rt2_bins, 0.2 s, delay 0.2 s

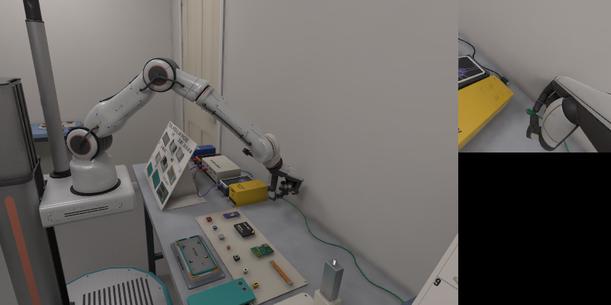R 727 -247 47, 1 3 -100, 98 19 2, 0, tips 24 53 154, 26 81 156, 9 64 89, -14 60 80, -31 60 72. Base. Camera 96 -1029 590, 42 84 -33, 90 -44 4

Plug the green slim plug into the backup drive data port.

0 126 124 166 142 130 114 255 128 128 128 128 128 128 128 128 128 128 128 128 128 128 128 128 128 128
